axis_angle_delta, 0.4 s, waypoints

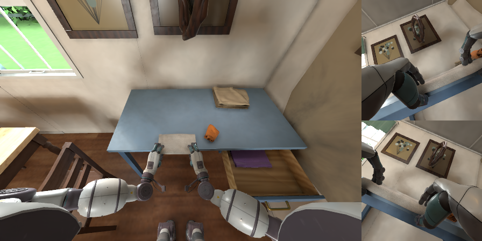R 463 -65 804, 78 21 -58, 60 1 80, 36, tips 22 31 154, 30 85 155, 6 89 155. L 462 126 806, 79 -20 -58, -59 -1 -81, 34, tips 22 -31 153, 30 -84 155, 6 -87 155. Base. Head 0 50. Camera 104 0 1544, 64 0 -77, 0 -100 0

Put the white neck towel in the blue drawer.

right position: 0.0 0.0 0.4; rotation: 0.32 0.95 -0.08 0.1; gripper: 2.6; thumb: 0.0 0.7 -0.1; index: 0.0 -1.0 -0.1; middle: 0.0 0.0 -0.1
left position: 0.0 0.0 0.6; rotation: -0.15 0.99 0.08 0.1; gripper: 2.1; thumb: 0.0 -0.6 0.0; index: 0.0 0.9 0.0; middle: 0.0 0.9 0.0
base: 0.0 0.0 0.0
head: 0.8 -0.1
